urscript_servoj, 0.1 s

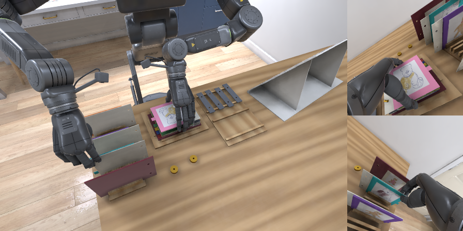R joints 77 53 -87 86 -126 43 -139, 611 -302 116, 13 1 -99, 99 10 13, 0, tips 15 39 124, 23 53 126, 6 54 125, -10 40 63, -21 39 57. L joints 60 15 -85 97 22 -79 92, 475 -43 32, 3 -16 -99, -100 -8 -2, 96, tips 16 17 120, 21 -114 121, 4 -118 123, -13 -109 120, -28 -109 99. Torso joints 324. Base. Camera 870 -165 556, -59 18 -79, 30 96 0
servoj([1.3426, 0.9317, -1.5166, 1.5012, -2.2004, 0.7545, -2.4243]) # right
rq_move(255) # right
set_thumb([0.015, 0.039, 0.124]) # right
set_index([0.023, 0.053, 0.126]) # right
set_middle([0.006, 0.054, 0.125]) # right
set_ring([-0.010, 0.040, 0.063]) # right
set_little([-0.021, 0.039, 0.057]) # right
servoj([1.0452, 0.2681, -1.4829, 1.6871, 0.3776, -1.3804, 1.5975]) # left
rq_move(0) # left
set_thumb([0.016, 0.017, 0.120]) # left
set_index([0.021, -0.114, 0.121]) # left
set_middle([0.004, -0.118, 0.123]) # left
set_ring([-0.013, -0.109, 0.120]) # left
set_little([-0.028, -0.109, 0.099]) # left
set_torso([0.324])
set_base([0.000, 0.000, 0.0000])

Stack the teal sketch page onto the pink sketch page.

servoj([1.4020, 0.9067, -1.5166, 1.4625, -2.0786, 0.8405, -2.5151]) # right
set_thumb([0.019, 0.065, 0.112]) # right
set_index([0.020, 0.038, 0.120]) # right
set_middle([0.005, 0.043, 0.119]) # right
set_ring([-0.010, 0.040, 0.060]) # right
set_little([-0.020, 0.040, 0.055]) # right
servoj([1.0452, 0.2687, -1.4827, 1.6879, 0.3777, -1.3805, 1.5976]) # left
set_thumb([0.016, 0.018, 0.120]) # left
set_index([0.021, -0.115, 0.121]) # left
set_middle([0.004, -0.117, 0.123]) # left
set_ring([-0.013, -0.110, 0.120]) # left
set_little([-0.028, -0.110, 0.099]) # left
set_base([0.000, 0.000, 0.0005])
